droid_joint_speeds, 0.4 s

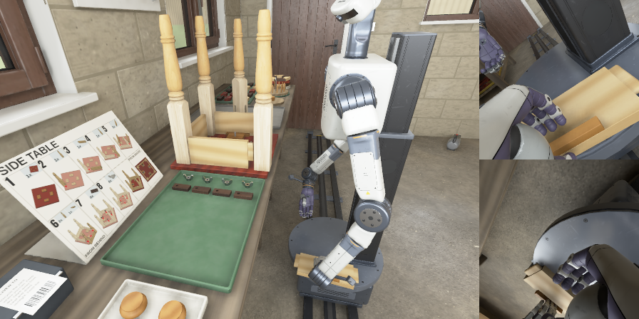R joints -24 16 -17 68 86 -52 46, 166 -78 406, 1 100 0, 7 0 -100, 40, tips 15 19 124, 21 74 125, 4 74 125, -12 75 121, -28 77 109. L joints -19 19 -15 46 86 -61 -146, 50 211 301, -11 -21 -97, 11 97 -23, 36, tips 15 -22 125, 21 -72 125, 4 -73 125, -13 -73 122, -28 -75 109. Torso joints 573. Base. Camera 218 1009 1284, 22 -85 -47, -97 -23 -3

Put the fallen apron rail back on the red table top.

[0.00, 0.00, 0.00, 0.00, 0.00, 0.00, 0.00, 0.58, 0.000, 0.000, 0.000, 0.000, 0.000, 0.000, 0.000, 0.000, 0.000, 0.000, 0.000, 0.000, 0.000, 0.000, 0.000, 0.06, -0.03, 0.00, -0.12, 0.01, 0.00, -0.07, 0.63, 0.000, 0.000, 0.000, 0.000, 0.000, 0.000, 0.000, 0.000, 0.000, 0.000, 0.000, 0.000, 0.000, 0.000, 0.000, 0.000, 0.000, 0.000, 0.000]
